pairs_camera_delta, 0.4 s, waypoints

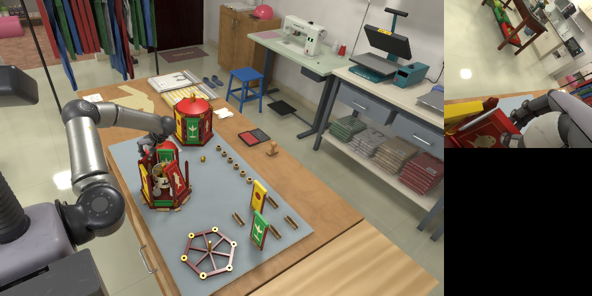R -296 33 1136, -6 77 63, -89 -33 32, 8, tips 13 28 105, 20 48 106, 6 48 105, -8 36 47. Base. Camera 931, 5 -77 -63

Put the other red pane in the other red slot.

position x=-1 y=+1 z=+0 rotation rx=-0.3 ry=-0.3 rz=+0.2 grip=-2 thumb thumb_x=+0 thumb_y=+0 thumb_z=+0 index index_x=+0 index_y=+1 index_z=+0 middle middle_x=+0 middle_y=+1 middle_z=+0 ring ring_x=+0 ring_y=+0 ring_z=+0 | base forward=+0 left=+0 turn_left=+0.0
